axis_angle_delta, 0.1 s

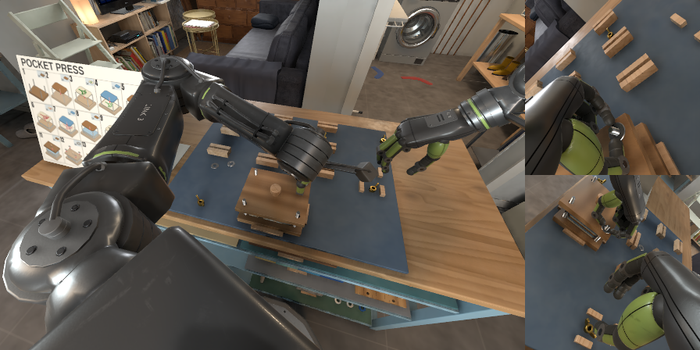R 503 -7 147, 1 -1 -100, -38 93 -1, 37, tips 16 21 124, 23 73 126, 6 72 125, -10 41 66, -22 39 59. L 394 162 73, -1 3 -100, -93 -37 0, 10, tips 17 -27 107, 18 -59 109, 6 -45 64, -10 -42 58, -21 -41 52. Base. Head 38 50. Camera 84 48 483, 50 39 -77, 61 -79 0

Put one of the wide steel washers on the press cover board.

right position: 0.0 0.0 0.0; thumb: 0.0 0.0 0.0; ring: 0.0 0.0 0.0; little: 0.0 0.0 0.0
left position: 0.0 0.0 0.0; rotation: -0.61 -0.79 0.13 0.1; gripper: 1.2; thumb: 0.0 0.3 0.0; index: 0.0 -0.2 -0.1; middle: 0.0 0.0 0.0; ring: 0.0 0.0 0.0; little: 0.1 0.0 0.0
base: 0.0 0.0 0.0
